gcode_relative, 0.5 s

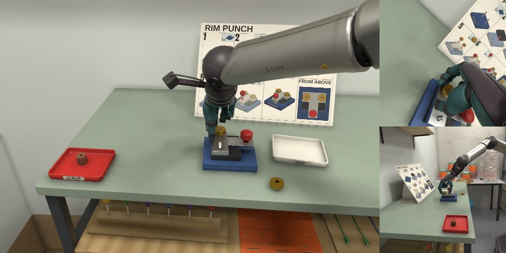R 673 385 66, 0 0 -100, 99 16 0, 34, tips 15 24 124, 23 70 125, 7 76 127, -10 40 66, -22 39 60. Camera 57 288 444, 84 21 -50, 24 -97 -1

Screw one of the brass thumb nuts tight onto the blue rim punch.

G91 G1 X19.0 Y-17.3 Z-0.2 A0.0 B0.0 C0.0 S28.1
M100 (index) -0.1 -2.1 -0.1
M100 (middle) -0.5 -3.6 -0.6
